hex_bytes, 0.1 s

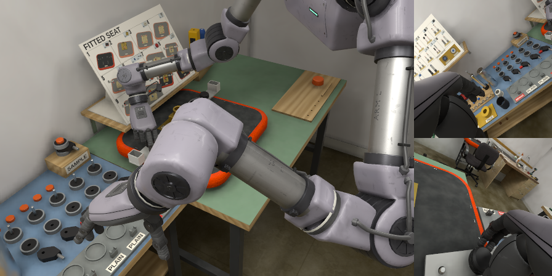R -214 815 1020, -1 100 1, 33 1 -94, 46, tips 15 16 124, 23 77 125, 5 77 125, -11 40 66, -27 37 60. L -131 488 375, -4 100 -8, 87 0 -49, 96, tips 15 12 123, 26 -105 124, 5 -106 125, -16 -106 122, -40 -102 103. Base. Camera 893, -2 62 79, 100 3 0

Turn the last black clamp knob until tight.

8048077F780380B58F84E800800800800800800800800800800800800800800800800800800800800800000800800800800800800800800800800800800800800800800800800
